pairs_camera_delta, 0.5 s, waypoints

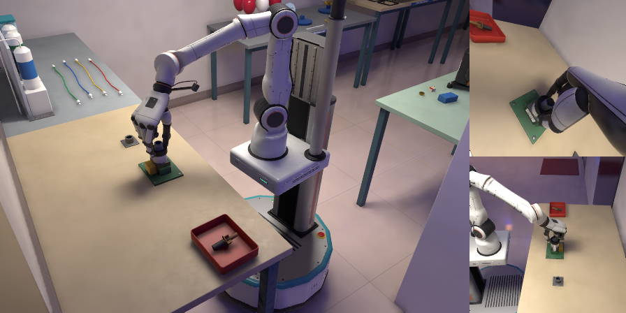R -270 -33 1374, 0 82 57, -48 50 -72, 30, tips 22 31 176, 22 103 178, 9 62 95, -14 58 85, -30 58 76. Base. Camera 866, 1 -82 -57

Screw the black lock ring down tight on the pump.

position x=+0 y=+0 z=+1 rotation rx=+0.3 ry=+19.3 rz=+14.1 grip=-15 thumb thumb_x=+3 thumb_y=+29 thumb_z=-8 index index_x=+4 index_y=-33 index_z=-9 middle middle_x=+0 middle_y=+2 middle_z=-6 ring ring_x=-1 ring_y=+2 ring_z=-5 little little_x=+0 little_y=+1 little_z=-3 | base forward=+0 left=+0 turn_left=+0.0
